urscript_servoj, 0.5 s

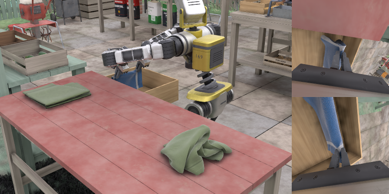R joints 84 14 -100 97 52 -80 6, 493 -7 796, 50 -5 -87, 86 -9 50, 8. L joints 80 47 -95 109 51 -66 156, 513 169 798, 51 -5 -86, 86 -9 51, 7. Torso joints 317. Base. Camera -1132 1641 1609, 63 -67 -40, -74 -68 -3
servoj([1.4590, 0.2483, -1.7513, 1.6961, 0.9021, -1.4011, 0.0984]) # right
rq_move(237) # right
servoj([1.3925, 0.8134, -1.6635, 1.9082, 0.8844, -1.1537, 2.7292]) # left
rq_move(238) # left
set_torso([0.317])
set_base([0.000, 0.000, 0.0000])

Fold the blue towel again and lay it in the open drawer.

servoj([1.3963, 0.2292, -1.8267, 1.7408, 0.7851, -1.3997, 0.2159]) # right
rq_move(244) # right
servoj([1.2946, 0.8480, -1.7004, 1.9739, 0.7139, -1.1136, 2.8329]) # left
rq_move(244) # left
set_torso([0.318])
set_base([0.000, 0.000, -0.0003])
